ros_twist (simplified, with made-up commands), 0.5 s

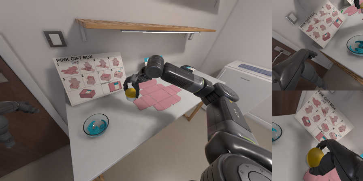R 503 -252 939, 1 0 -100, 96 29 1, 72, tips 15 3 125, 24 90 125, 6 91 125, -10 43 56, -22 42 50. L 478 181 964, 8 -3 -100, -94 34 -8, 96, tips 15 12 123, 21 -106 124, 4 -106 125, -13 -107 122, -28 -104 102. Base. Head -31 31. Camera 150 -46 1282, 65 -44 -62, -50 -86 8

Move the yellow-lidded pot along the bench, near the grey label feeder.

right_twist: {linear: {x: -0.032, y: -0.040, z: 0.002}, angular: {x: 0.02, y: 0.00, z: -0.05}}
right_gripper: {position: 0.057}
right_thumb: {thumb_x: 0.000, thumb_y: 0.000, thumb_z: 0.000}
right_index: {index_x: 0.000, index_y: 0.000, index_z: 0.000}
right_middle: {middle_x: 0.000, middle_y: 0.000, middle_z: 0.000}
right_ring: {ring_x: 0.000, ring_y: 0.000, ring_z: 0.000}
right_little: {little_x: 0.000, little_y: 0.000, little_z: 0.000}
left_twist: {linear: {x: 0.001, y: 0.000, z: -0.001}, angular: {x: 0.00, y: 0.00, z: 0.00}}
left_gripper: {position: 0.096}
left_thumb: {thumb_x: 0.000, thumb_y: 0.000, thumb_z: 0.000}
left_index: {index_x: 0.000, index_y: 0.000, index_z: 0.000}
left_middle: {middle_x: 0.000, middle_y: 0.000, middle_z: 0.000}
left_ring: {ring_x: 0.000, ring_y: 0.000, ring_z: 0.000}
left_little: {little_x: 0.000, little_y: 0.000, little_z: 0.000}
cmd_vel: {linear: {x: 0.000, y: 0.000}, angular: {z: 0.000}}
head: {pan: 0.00, tilt: 0.00}
